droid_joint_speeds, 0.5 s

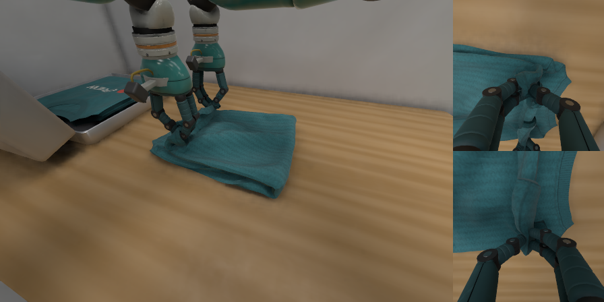R joints 77 26 -51 39 66 -88 -21, 617 -188 60, 0 -1 -100, 71 71 -1, 2, tips 0 -12 146, 12 8 147, -12 7 147. L joints 85 13 -72 63 -104 83 111, 496 -69 61, 4 -3 -100, 70 71 1, 0, tips 0 9 144, 12 -5 146, -12 -5 147. Torso joints 487. Base. Head -25 40. Camera 185 -36 254, 69 -32 -64, -42 -91 0

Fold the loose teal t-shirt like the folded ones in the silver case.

[0.00, -0.02, 0.00, -0.03, -0.01, 0.02, -0.01, 1.00, 0.000, 0.000, 0.000, 0.000, 0.000, 0.000, 0.000, 0.000, 0.000, -0.01, 0.00, -0.01, 0.00, -0.01, -0.01, 0.00, 1.00, 0.000, 0.000, 0.000, 0.000, 0.000, 0.000, 0.000, 0.000, 0.000, 0.000, 0.000, 0.000, 0.000, 0.00, 0.00]
